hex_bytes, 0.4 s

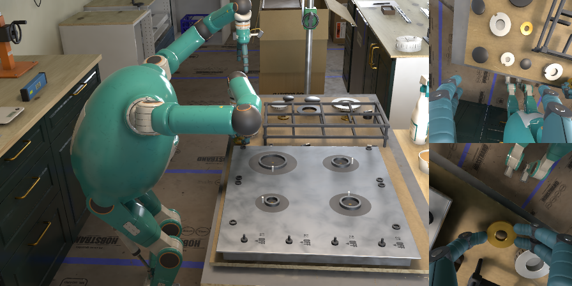R 52 831 1640, 0 100 0, -48 0 88, 39, tips 0 -28 130, 12 27 130, -12 28 130. L 88 637 1968, 0 100 1, 8 1 -100, 126, tips 0 75 145, 12 -74 147, -12 -74 147. Base. Camera 868, -2 45 89, 100 5 0

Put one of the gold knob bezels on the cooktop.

9D447F6457FD812876CE2800800800800800800800800800800800800800800800000800800800800800800800800800800800800
